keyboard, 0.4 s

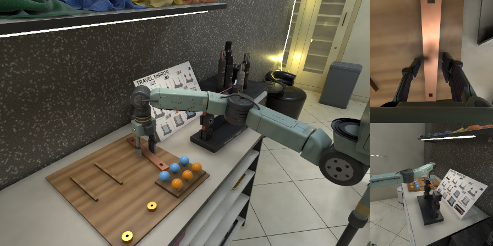R -157 597 800, 0 100 0, 75 0 66, 50. Base. Camera 625, 1 50 87, 100 -1 0

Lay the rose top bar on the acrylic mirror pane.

> f1 x31
